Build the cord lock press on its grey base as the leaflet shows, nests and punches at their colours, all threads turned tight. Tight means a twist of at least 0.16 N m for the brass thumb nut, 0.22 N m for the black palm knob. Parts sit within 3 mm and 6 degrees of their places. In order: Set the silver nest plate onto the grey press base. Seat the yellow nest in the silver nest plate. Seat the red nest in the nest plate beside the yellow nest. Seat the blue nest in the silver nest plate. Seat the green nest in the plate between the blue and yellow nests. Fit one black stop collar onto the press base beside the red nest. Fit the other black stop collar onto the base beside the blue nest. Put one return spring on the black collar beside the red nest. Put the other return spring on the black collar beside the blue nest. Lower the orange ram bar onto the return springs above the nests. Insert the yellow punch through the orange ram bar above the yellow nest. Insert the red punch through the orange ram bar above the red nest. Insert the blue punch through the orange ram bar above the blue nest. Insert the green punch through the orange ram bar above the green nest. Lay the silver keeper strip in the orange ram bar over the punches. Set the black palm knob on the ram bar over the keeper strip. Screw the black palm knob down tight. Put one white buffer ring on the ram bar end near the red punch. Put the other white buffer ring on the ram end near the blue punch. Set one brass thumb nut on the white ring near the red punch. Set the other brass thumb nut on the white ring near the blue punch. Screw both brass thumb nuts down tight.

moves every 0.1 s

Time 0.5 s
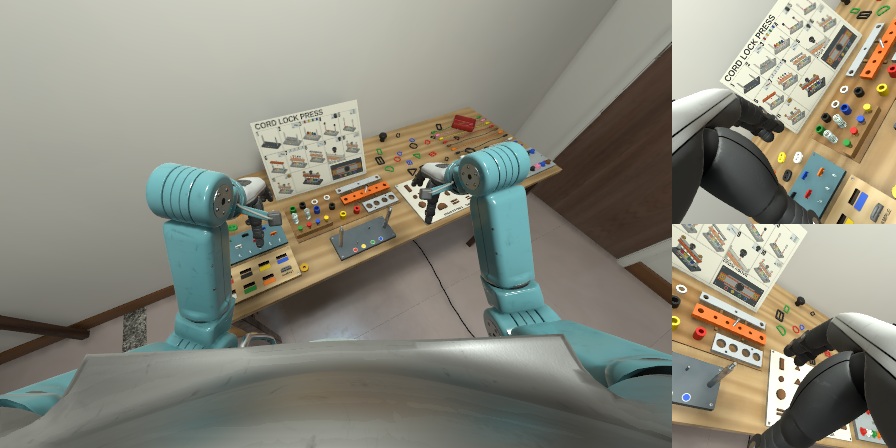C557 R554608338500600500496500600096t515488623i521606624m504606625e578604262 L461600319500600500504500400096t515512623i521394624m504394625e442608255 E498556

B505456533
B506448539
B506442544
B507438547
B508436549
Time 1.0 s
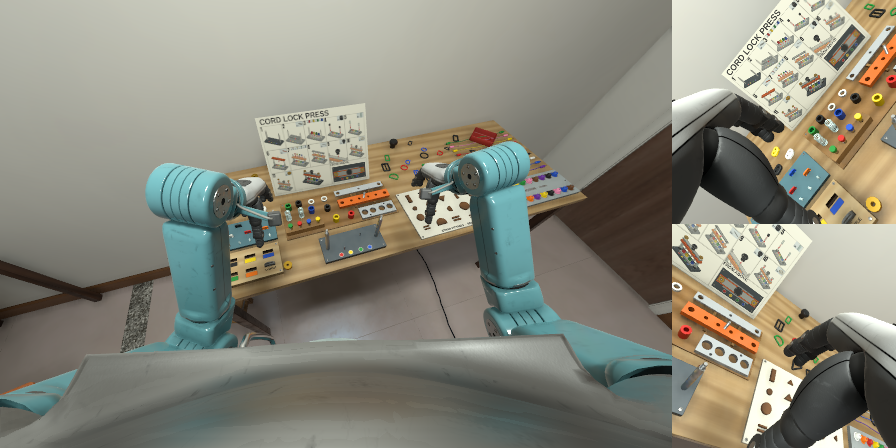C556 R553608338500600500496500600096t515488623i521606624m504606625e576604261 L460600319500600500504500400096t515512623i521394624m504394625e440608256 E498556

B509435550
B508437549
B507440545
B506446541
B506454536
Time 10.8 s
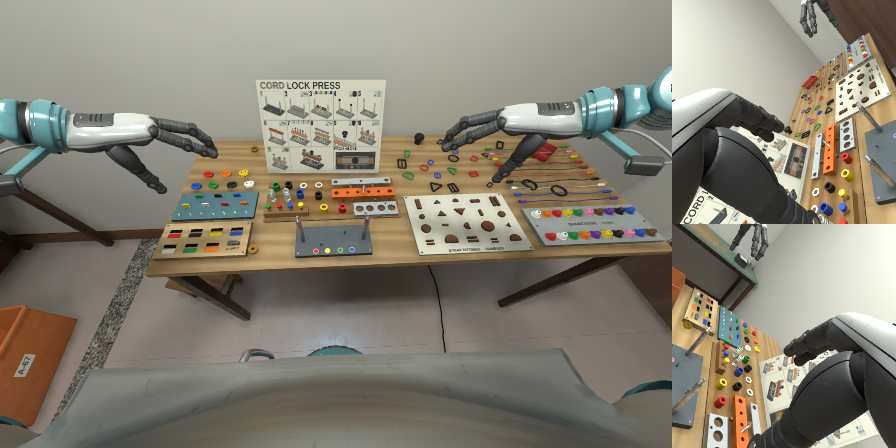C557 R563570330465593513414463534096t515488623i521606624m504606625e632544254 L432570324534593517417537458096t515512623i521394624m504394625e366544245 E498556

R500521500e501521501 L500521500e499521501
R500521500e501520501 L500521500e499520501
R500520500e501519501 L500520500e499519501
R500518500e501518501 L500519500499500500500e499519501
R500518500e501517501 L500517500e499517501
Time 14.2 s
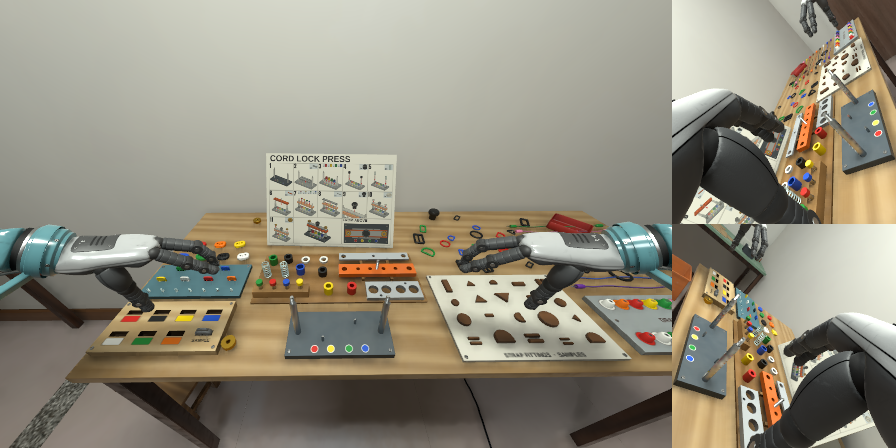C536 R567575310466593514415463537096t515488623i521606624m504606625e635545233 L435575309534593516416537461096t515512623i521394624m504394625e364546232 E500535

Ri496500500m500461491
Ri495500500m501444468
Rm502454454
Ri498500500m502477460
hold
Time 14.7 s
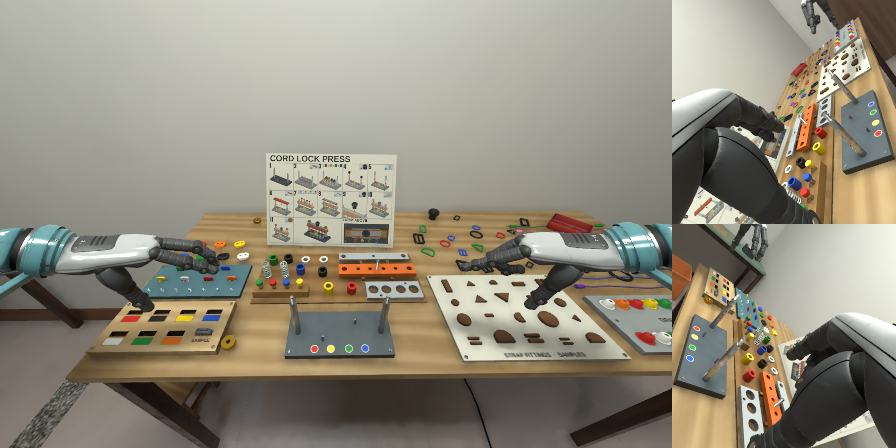C536 R567575310466593514415463537071t515488623i516605624m506544578e635545233 L435575309534593516416537461096t515512623i521394624m504394625e364546232 E500535

hold
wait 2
Li499500500m500513500
Li497500500m500539491
Li495500500m501556468
Li495500500m502546454
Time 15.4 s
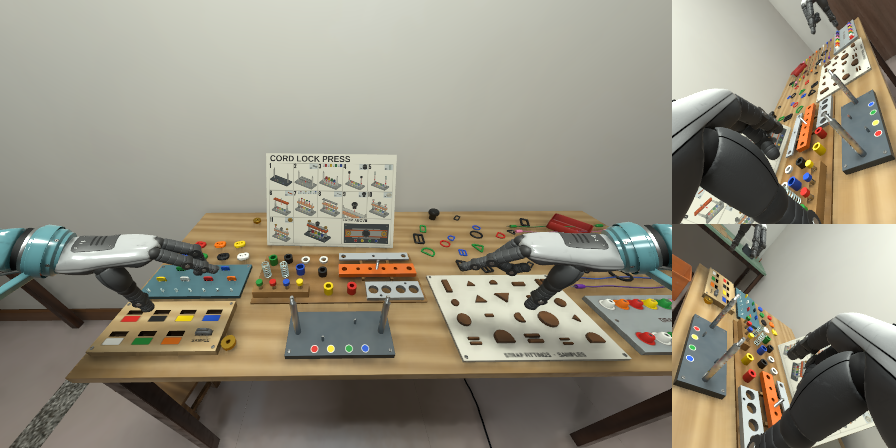C536 R567575310466593514415463537071t515488623i516606624m506543575e635545233 L435575309534593516416537461083t515512623i518395624m504434615e364546232 E500535

Lm502523460
Lm501506479
hold
Lm500500498
R499501501t500502501i500498501 Lt500498501i500508502
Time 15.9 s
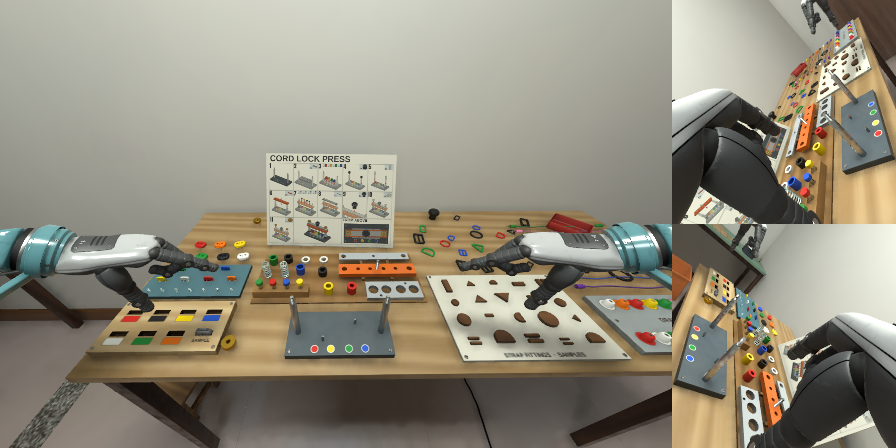C536 R567575310466593514415463537071t515488623i516606624m506543575e635545233 L435575309534593516416537461072t515512623i515395624m506457575e364546232 E500535

R496505505500499499500t500507501i500493501 Lt500493502i500513502
R492511510500497497500t500512501i500489501 Lt500488501i500516501
R486520518499494495500t500513501i500488501 Lt500488501i500512500
R479528525497492493500t500510500i500487500 Lt500490500i500510500
R475532529497491492500t500505499i500487500 Lt500495499i500512500
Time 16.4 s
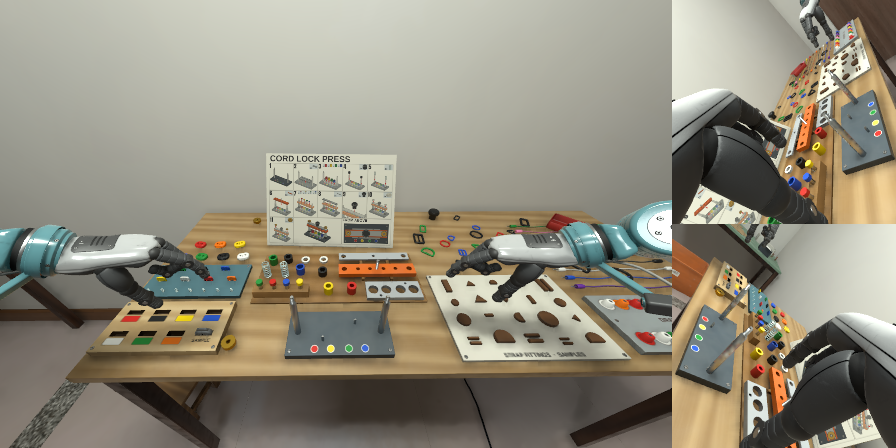C536 R561583317471595510410469531049t515503626i516590626m506543575e630561246 L435575309534593516416537461047t515498626i515414626m506456574e364546232 E500535

R474533530498490491500t500503498i500488500 Lt500496499i500511500
R474533530498490491500t500508500i500488500 Lt500492500i500504500
R475533529498490491500t500511500i500488500 Lt500490500i500503500
R475533529499490491500t500511500i500488500 Lt500491500i500502500
R475533529500491491500t500510500i500495500 Lt500492500
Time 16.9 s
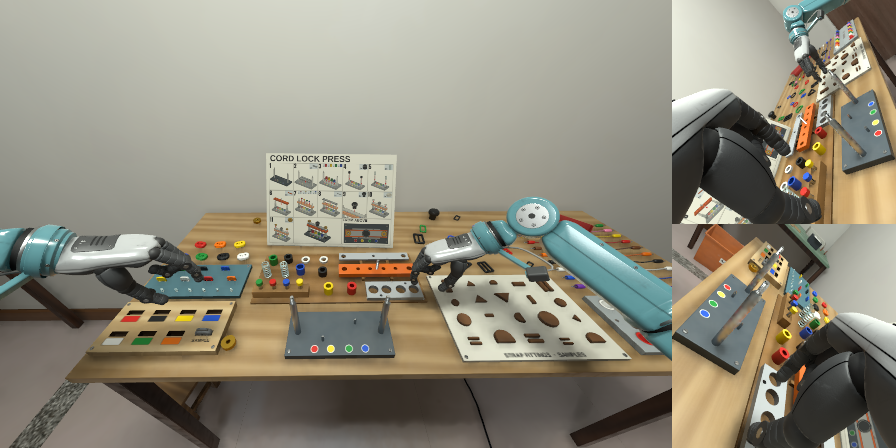C536 R548601332485599502402485514028t515514625i516571626m506543575e612573271 L435575309534593516416537461032t515487625i515424626m506456574e364546232 E500535

R475533529500491491500t500509500i500495500 Lt500499499i500505499
R476532528500491491500t500510500i499497500 Lt501489498i501515497m500500497
R480525522500493493500t500501499i500496499 Lt500497500i500499500m501500500
R487517515500495495500t501513497i502485496m500500498 Lt500492499i500503499m500500499
R494509508t500504500i500499500m500501500 Lt499502500i499492501m500500502
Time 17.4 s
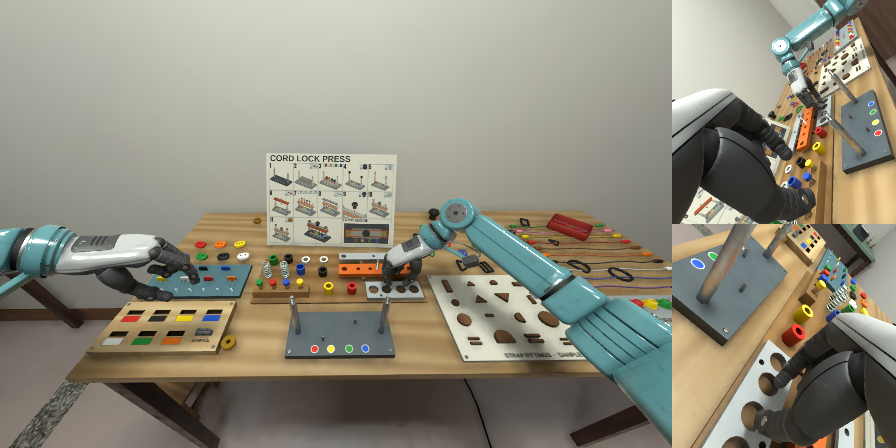C536 R538615345499600499400499500013t516525624i516562624m506543574e593574285 L435575309534593516416537461021t515479624i516430625m507457573e364546232 E500535

R498503503501499499500i499503501
Rt499501500i499502500
Rt499500500i499503500
Rm500499500
hold
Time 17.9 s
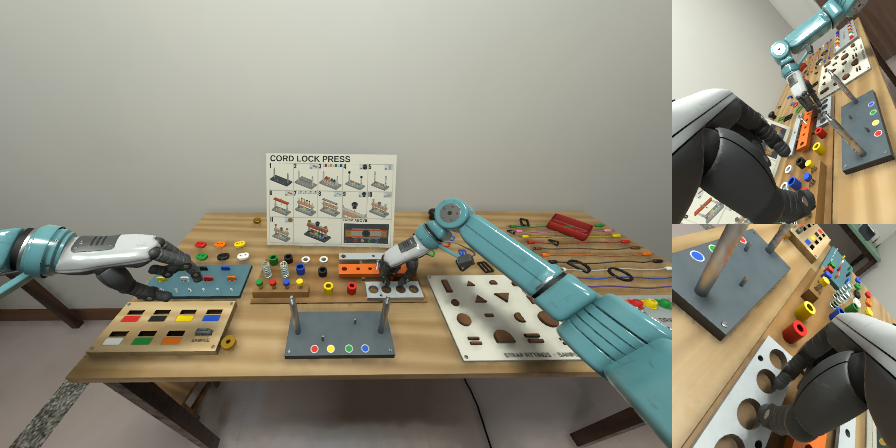C536 R537616346500600500400500499010t515529624i515564625m506544575e592574286 L435575309534593516416537461025t515481624i515425625m506457575e364546232 E500535

Ri500502501
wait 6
R500504497
R499508495499500499500
R499511496
R499512499e500501499
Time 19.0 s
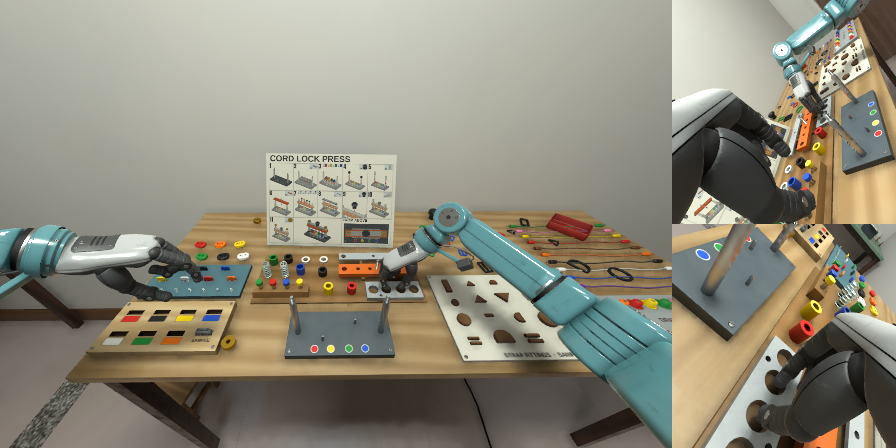C536 R537619344500600499400500499011t515528624i515566626m506543575e592575285 L435575309534593516416537461025t515481624i515425625m506457575e364546232 E500535

R500508500
hold
hold
Rt500502501i500497500
Rt500504501i500494500
Rt500505500
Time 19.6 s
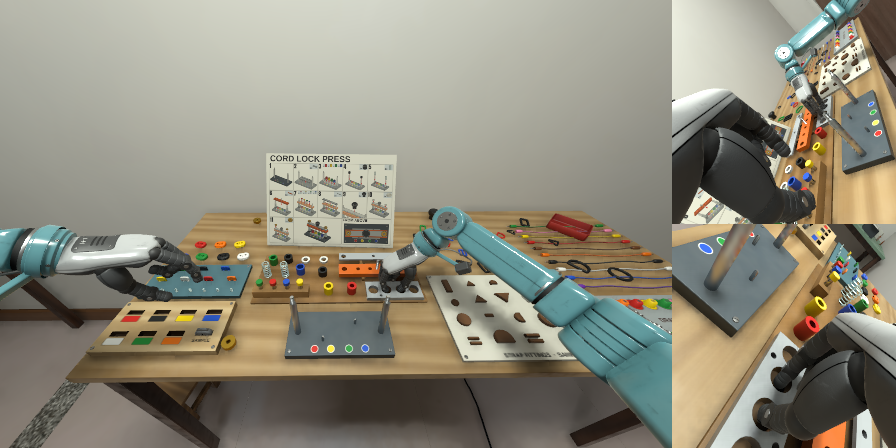C536 R537620344500600499400500499009t515530625i515564626m506543574e592575285 L435575309534593516416537461025t515481624i515425625m506457575e364546232 E500535

Rt500506500i500493500
Rt500506500i501494500
Rt500503500i501493500
Rt500502499i501495499
Rt500506498i501493497m500500499
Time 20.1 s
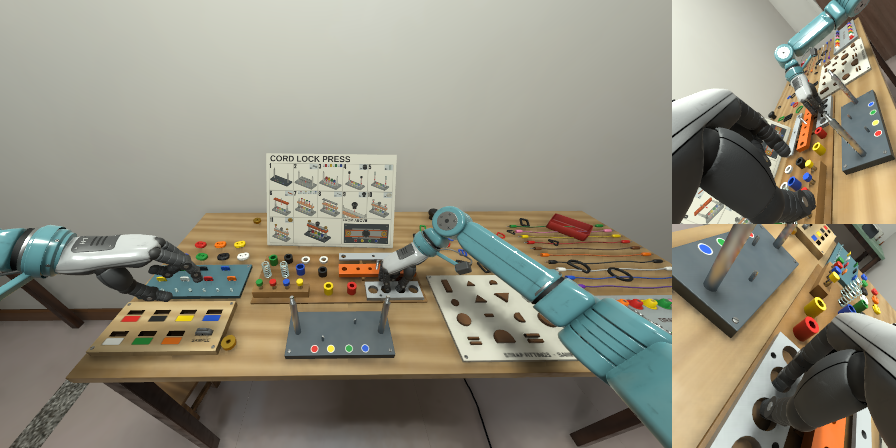C536 R537620344500600499400500499001t515534625i516558627m506543574e592575285 L435575309534593516416537461025t515481624i515425625m506457575e364546232 E500535

Rt501511496i502489495m500500497
Rt501514495i502487495
R500499500m500500497
R500492500t501512496m500500497
R498483501m500500497
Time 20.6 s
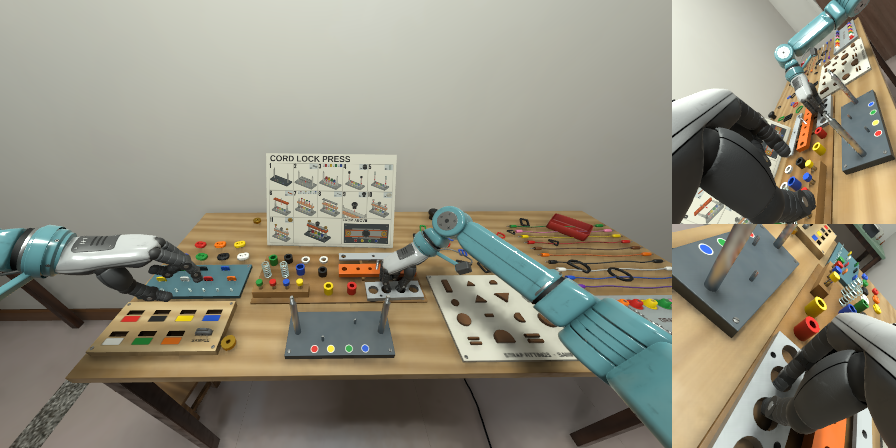C536 R537620344500600499400500499000t515536624i516557626m507543571e592575285 L435575309534593516416537461025t515481624i515425625m506457575e364546232 E500535

R487474503m500500497
R474471505
R461478508m500500497
R454489509
R450496506m500500497
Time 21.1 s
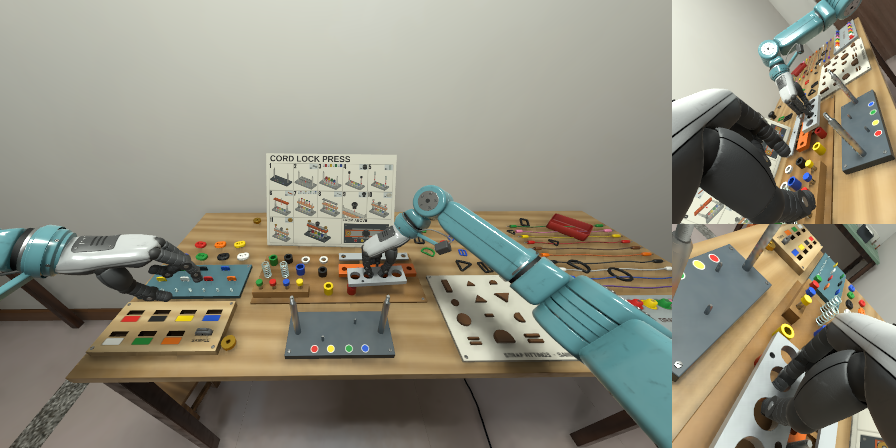C536 R522609347500600499400500499000t515536624i516557626m507544566e582570291 L435575309534593516416537461025t515481624i515425625m506457575e364546232 E500535

R450500499
R457501485501500501500t502512496m500501497
R466501470e502510496
R479501458e517512491
R490502451
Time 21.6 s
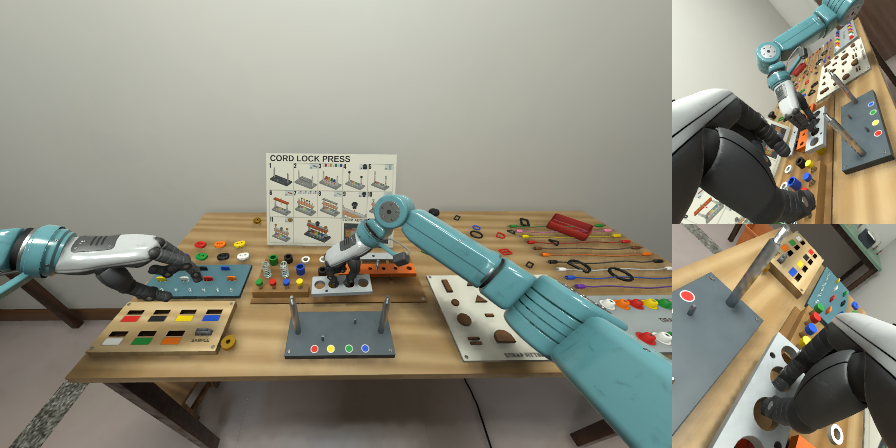C536 R502609337500600500400500499000t515536624i516557626m507545563e577573292 L435575309534593516416537461025t515481624i515425625m506457575e364546232 E500535

R497504449
R499507452
R499510465
R499512479
R500508491
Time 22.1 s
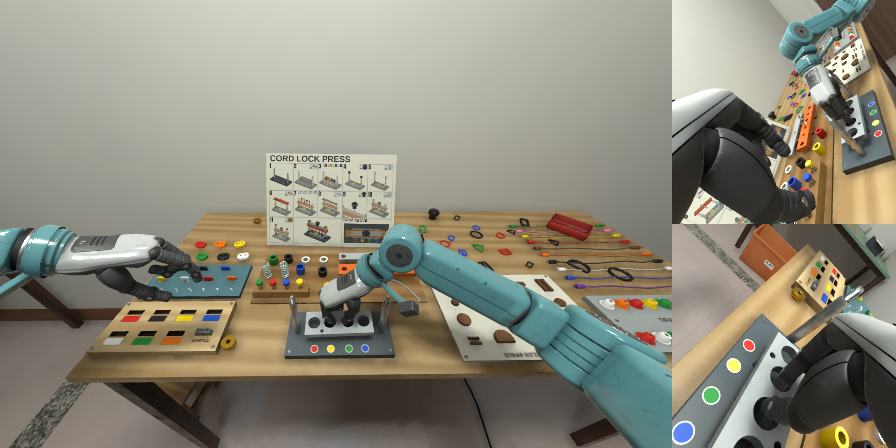C536 R501614316500600500400500499000t515536624i516557626m507545563e586580285 L435575309534593516416537461025t515481624i515425625m506457575e364546232 E500535

hold
hold
hold
R500499501499499501500
hold
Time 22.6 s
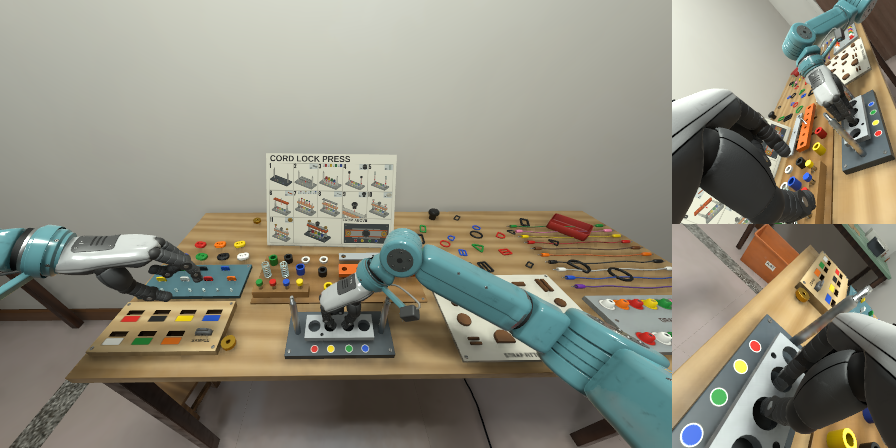C536 R501614316499600499400499498000t515536624i516557626m507545563e586580285 L435575309534593516416537461025t515481624i515425625m506457575e364546232 E500535

R501500501500499501500
hold
R500502501
R500504500
R500505500
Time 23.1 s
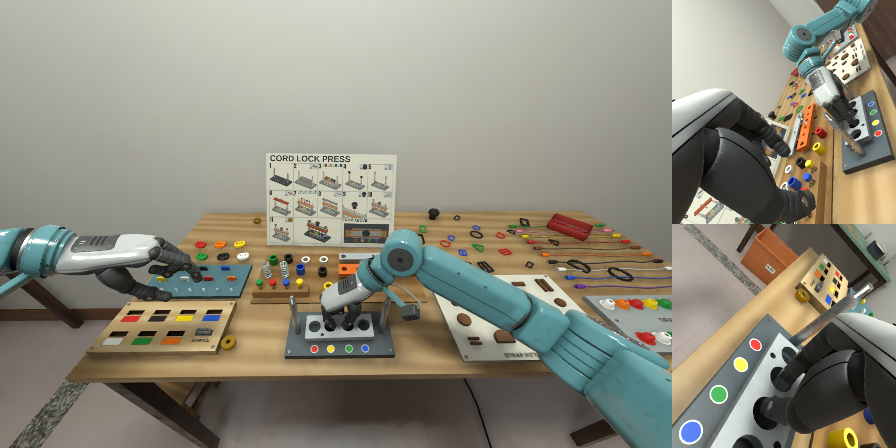C536 R501615316498600499400498497000t515536624i516557626m507545563e586581284 L435575309534593516416537461025t515481624i515425625m506457575e364546232 E500535

R500504500
R500504500
R500504500
R500504500
R500504500
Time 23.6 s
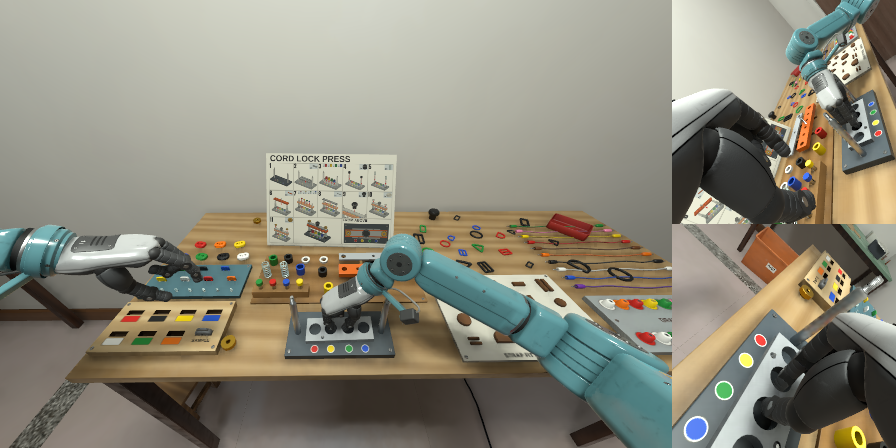C536 R501618316498600499400498498000t515536624i516557626m507545563e586582284 L435575309534593516416537461025t515481624i515425625m506457575e364546232 E500535

R500503500
hold
R500500500
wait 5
Rt501507498i501493498
R500501500t500501500i500499500
R501501500t500499500i500501500
R501500500t500498500i500502500
Rt500498500i500502500
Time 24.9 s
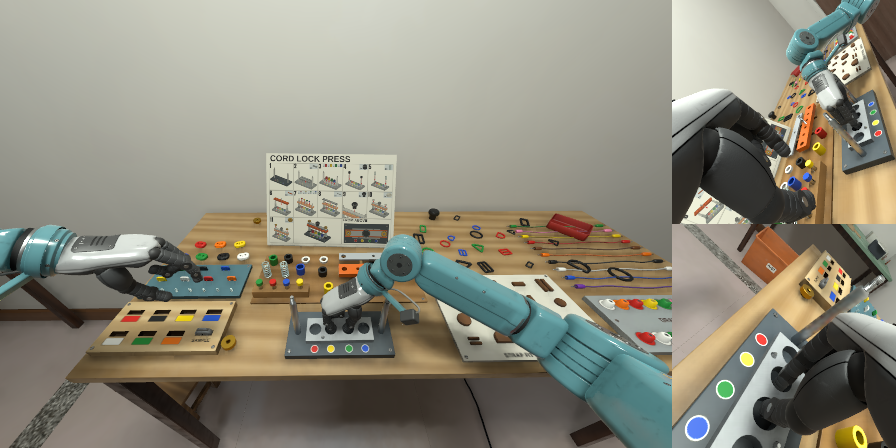C536 R501618316498600499400498497003t515533624i516559626m507545563e586582284 L435575309534593516416537461025t515481624i515425625m506457575e364546232 E500535

R500498500t500497500i499502500
R500494500t500495500i499506499m500500502
R500489500t500497500m500499507
R500487500i500504500m500500505
R500487500i500501500m500500503
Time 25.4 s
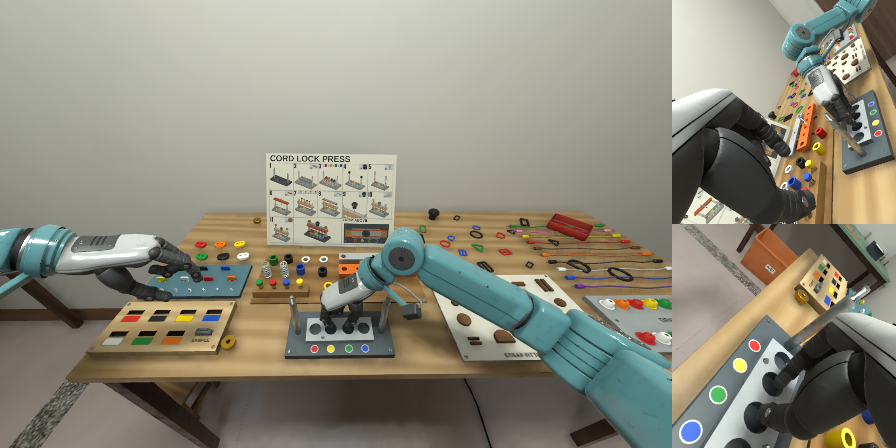C536 R501613316498600500400498497010t515530624i515565625m507544568e586581285 L435575309534593516416537461025t515481624i515425625m506457575e364546232 E500535

R501492500m500498504
Rm500498504
R500500500
Rm499500502
R499500501500501500500t500497500i500503500
R498499508500504500500t500491500i500509500m500501501
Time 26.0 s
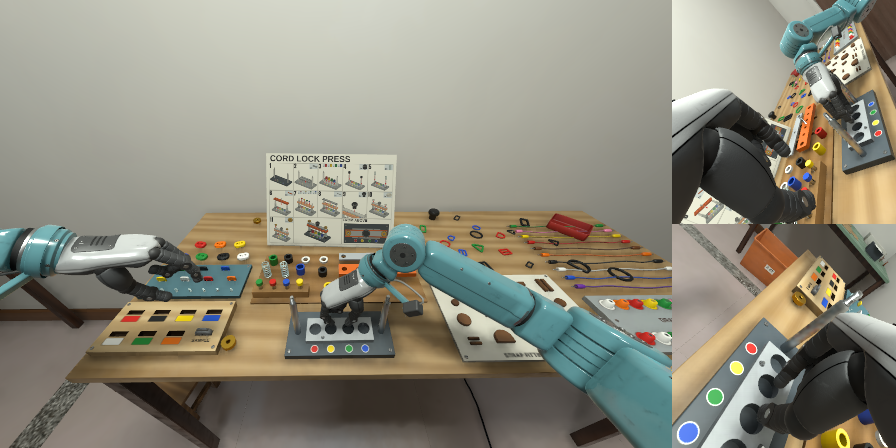C536 R501612316498600499400498498010t515529624i515565625m506542573e586580285 L435575309534593516416537461025t515481624i515425625m506457575e364546232 E500535

R496498516500507500500t500491500m500501501
R492497528500512500500m500501501
R490497536500517499500
R489497541500518499500
R489497541500517500500
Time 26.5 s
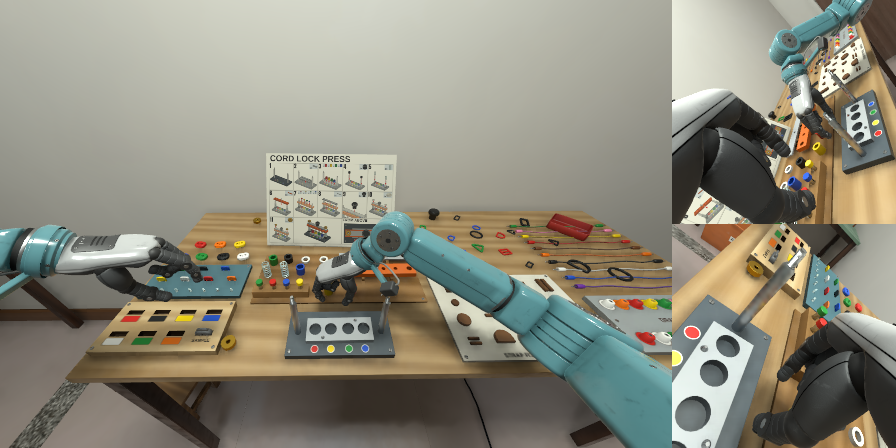C536 R497611331499600499402499521023t515520624i515574625m506543574e579577289 L435575309534593516416537461025t515481624i515425625m506457575e364546232 E500535

R490501537500518500500
R492505530501518499500
R495508519501515500500
R498508508501511500500
R499505502
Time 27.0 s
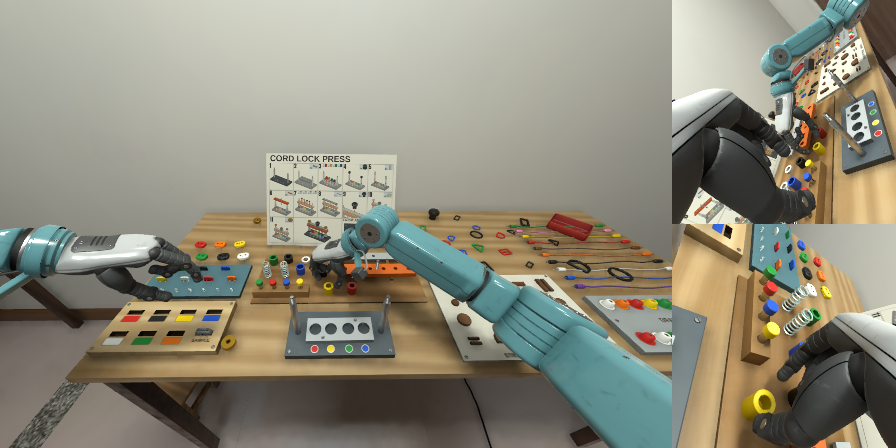C536 R494613344499600499412500547023t515520624i515574625m506543574e572577291 L435575309534593516416537461025t515481624i515425625m506457575e364546232 E500535

R500502500
hold
hold
R501504500t500504500i500498500
R502508500500501500500t500506500i500496500
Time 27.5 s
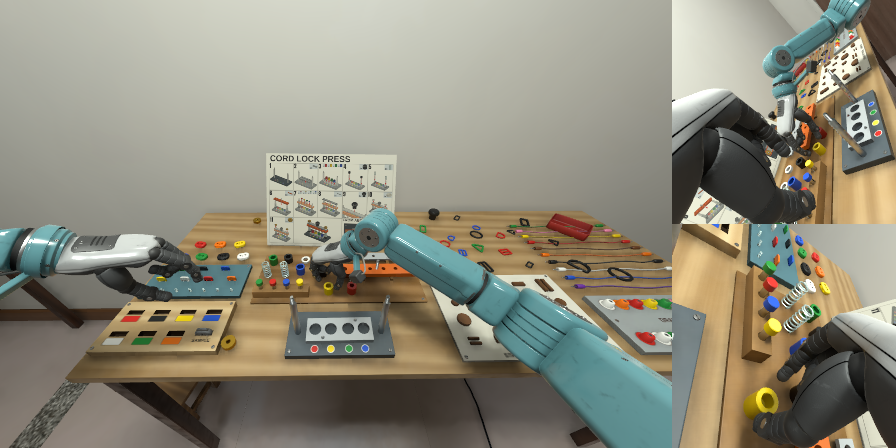C536 R494615344499600500412500548021t515522624i515573625m506543574e572577291 L435575309534593516416537461025t515481624i515425625m506457575e364546232 E500535

R502510501i500496500
R501508501t500505500i500496500
R500505500t500504500i500496500
Rt500504500i500496500
Rt500504500i500496500
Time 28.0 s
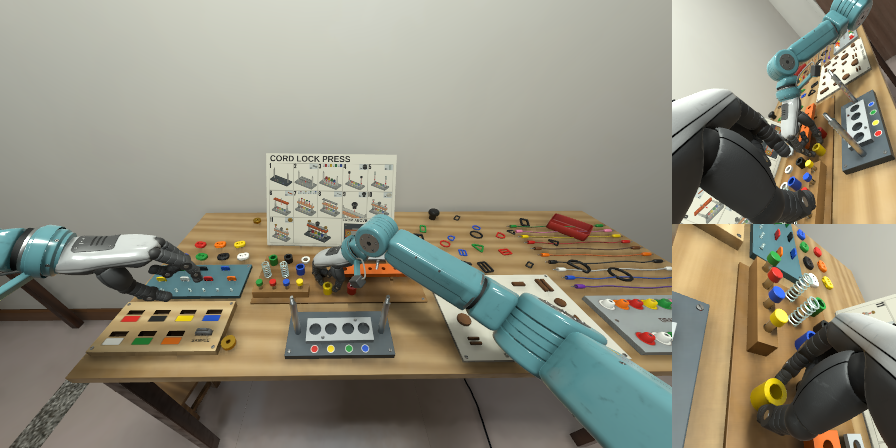C536 R494618344499600500413500549011t515529625i516567625m506543574e572579290 L435575309534593516416537461025t515481624i515425625m506457575e364546232 E500535

Rt500504500i500496500
Rt500501500i500499500
Rt500505498i500495498m500500499
Rt501510497i501490497m500500497
Rt501513496i501487496
Rt501513496m500500497
